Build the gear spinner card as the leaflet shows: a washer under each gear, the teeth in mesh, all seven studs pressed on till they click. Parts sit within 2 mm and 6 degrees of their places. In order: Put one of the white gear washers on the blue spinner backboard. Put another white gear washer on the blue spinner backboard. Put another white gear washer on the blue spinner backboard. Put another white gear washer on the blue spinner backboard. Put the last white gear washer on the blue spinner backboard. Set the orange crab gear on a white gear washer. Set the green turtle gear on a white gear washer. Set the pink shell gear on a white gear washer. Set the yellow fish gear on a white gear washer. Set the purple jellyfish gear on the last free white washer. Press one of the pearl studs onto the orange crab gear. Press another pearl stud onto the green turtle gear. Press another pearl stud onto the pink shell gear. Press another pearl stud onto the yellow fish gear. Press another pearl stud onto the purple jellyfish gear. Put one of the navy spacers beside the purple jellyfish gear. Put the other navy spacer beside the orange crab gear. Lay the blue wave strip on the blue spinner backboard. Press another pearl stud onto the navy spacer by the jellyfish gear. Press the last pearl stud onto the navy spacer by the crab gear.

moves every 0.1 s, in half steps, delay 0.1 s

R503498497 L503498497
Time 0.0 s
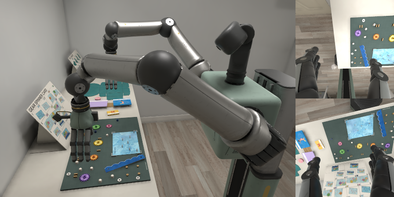C525 R455601520501600500503500400126t500425645i523574647m500574647r477574647e530527525 L447617400501600500496500600126t500576645i523426647m500426647r477426647e511534358

B501498497
B504492489
B507485479
B510477468
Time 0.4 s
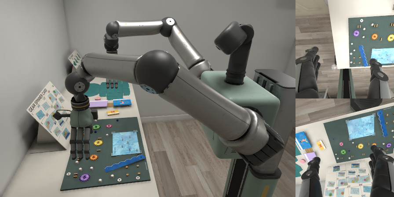C525 R457601526501600501500501400126t500425645i523574647m500574647r477574647e531527530 L445616407501600501499499600126t500576645i523426647m500426647r477426647e507534364

B513470458
B516463448
B518457440
B519452433
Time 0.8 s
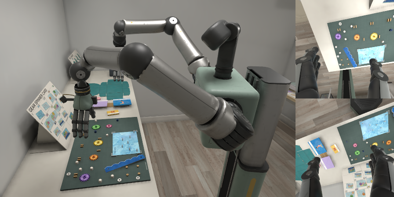C525 R467601562501600500485500401126t500425645i523574647m500574647r477574647e542527554 L438617446501600501514499599126t500576645i523426647m500426647r477426647e493534394

B520448428
B521446423
B522443420
B522444422
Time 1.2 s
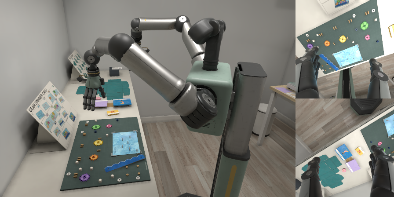C525 R493601612501600500463500407126t500425645i523574647m500574647r477574647e564527586 L438617505501600500536500593126t500576645i523426647m500426647r477426647e480534441

B522444422
B521447424
B521448427
B519453434
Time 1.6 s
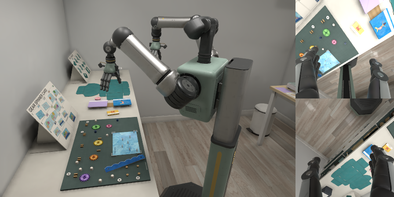C525 R530601655501600499443500418126t500425645i523574647m500574647r477574647e593526613 L452617563501600500557500582126t500576645i523426647m500426647r477426647e478534491

B517458440
B515464448
B513470457
B510477468
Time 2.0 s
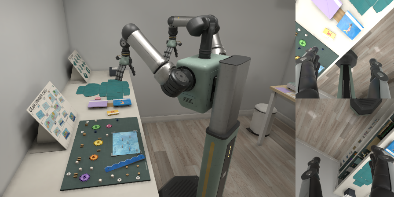C525 R562601679500600499430500428126t500425645i523574647m500574647r477574647e617526627 L470617601501600499569500572126t500576645i523426647m500426647r477426647e483534525

B507484478
B504492489
hold
hold
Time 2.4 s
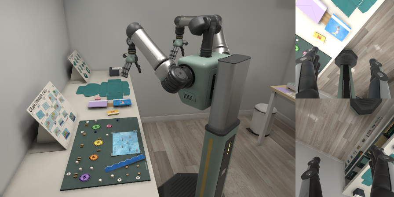C525 R570601684501600499427500431126t500425645i523574647m500574647r477574647e624526631 L476617610501600499572500569126t500576645i523426647m500426647r477426647e486534534

hold
hold
hold
hold
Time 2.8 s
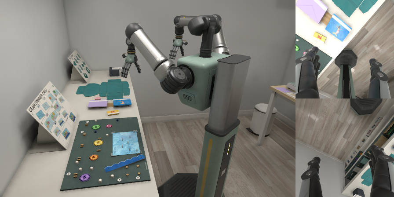C525 R570601684501600499427500431126t500425645i523574647m500574647r477574647e623527631 L475617610501600500572500569126t500576645i523426647m500426647r477426647e486534534

hold
hold
hold
hold
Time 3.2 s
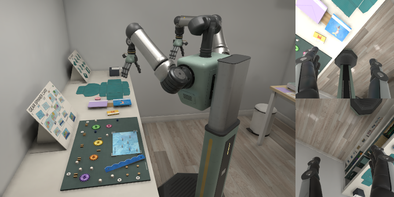C525 R570601684501600499427500431126t500425645i523574647m500574647r477574647e623527631 L475617610501600500572500569126t500576645i523426647m500426647r477426647e486534534

R500496497 L500496497
R500486497e492488503 L500486497e503490506
R501470496e492474503 L501472496e501476507
R501456496e493462501 L501458496e503464506
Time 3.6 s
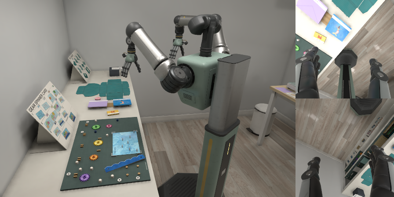C525 R570598684501600499427500431126t500425645i523574647m500574647r477574647e623524630 L475613610501600500572500569126t500576645i523426647m500426647r477426647e486531534

R501448496e489458500 L500450494e506460506
R500446497e487456499 L500446497e507458507
R500454497e489460500 L500454497e504462507
R500460497e490462502 L500460497e501464507
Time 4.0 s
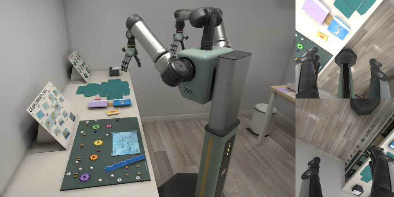C525 R570587684501600500427500431126t500425645i523574647m500574647r477574647e623514630 L475603610501600500572500569126t500576645i523426647m500426647r477426647e487522534

R500460494e492462503 L500460497e501464507
R500458494e492462503 L500458497e501462507
R501458496e492462503 L500458494e503464506
R501458496e490462502 L500458494e503464506
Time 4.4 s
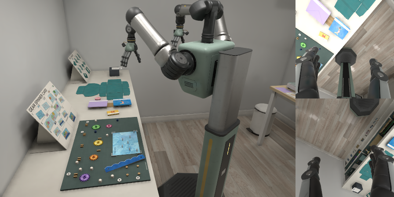C525 R570579684501600499427500431126t500425645i523574647m500574647r477574647e623505630 L475594610501600500572500569126t500576645i523426647m500426647r477426647e487513534

R499458496e492462503 L501460496e501464507
R499456496e492460503 L501458496e501462507
R500456497e492460503 L500458497e501462507
R501456496e492460503 L499458496e501462507
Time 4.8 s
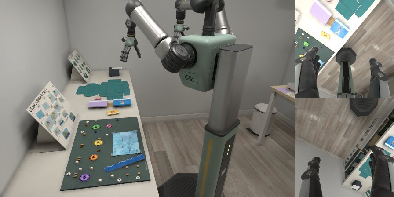C525 R570570684501600499427500431126t500425645i523574647m500574647r477574647e623496630 L475585610501600500572500569126t500576645i523426647m500426647r477426647e487504534

R501464496e494464506 L500464494e500466506
R501474496e496470507 L501474496e497472506
R500488497 L501488496
hold
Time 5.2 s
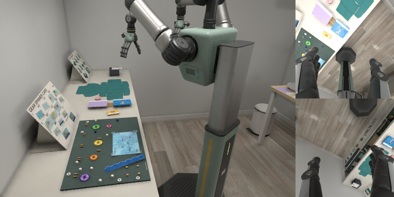C525 R570564684501600499427500431126t500425645i523574647m500574647r477574647e623490631 L476580610501600500572500569126t500576645i523426647m500426647r477426647e486497534

R499498496
hold
hold
hold
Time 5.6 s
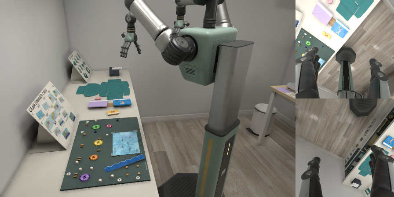C525 R570565684501600499427500431126t500425645i523574647m500574647r477574647e623490631 L475580610501600500572500569126t500576645i523426647m500426647r477426647e486497534

Li500496498r500496498
Li500487494r500487494
Li500481490r500481490
Li500477486r500477486
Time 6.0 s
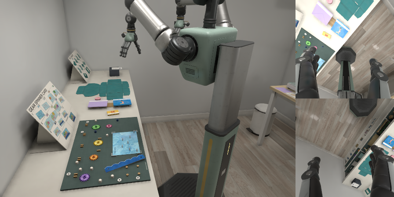C525 R570565684501600499427500431126t500425645i523574647m500574647r477574647e623490631 L475580610501600500572500569126t500576645i523414641m500426647r477414641e486497534

Li500483488r500483488
hold
hold
hold
L500506480500498500500t500498500m500502500
